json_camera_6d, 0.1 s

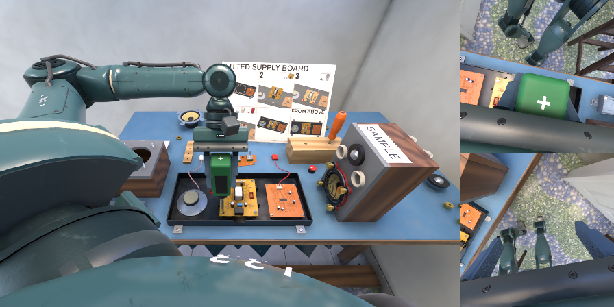R 389 81 226, 0 71 70, 77 45 -45, 110. L -20 62 427, 0 97 24, -100 0 -1, 42. Base. Head 40 45. Camera 524, 0 -71 -70
{"right": {"position": [0.389, 0.081, 0.226], "rotation": [0.639, -0.540, 0.548, 0.769, 0.449, -0.455], "gripper": 0.110}, "left": {"position": [-0.020, 0.062, 0.427], "rotation": [0.006, 0.244, -0.970, -1.000, -0.002, -0.007], "gripper": 0.042}, "base": [0.000, 0.000, 0.000], "head": [0.693, 0.779]}

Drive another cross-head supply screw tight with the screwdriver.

{"right": {"position": [0.389, 0.081, 0.227], "rotation": [0.639, -0.539, 0.548, 0.769, 0.448, -0.455], "gripper": 0.110}, "left": {"position": [-0.021, 0.068, 0.432], "rotation": [-0.002, 0.245, -0.969, -1.000, -0.006, 0.000], "gripper": 0.032}, "base": [0.000, 0.000, 0.000], "head": [0.692, 0.778]}
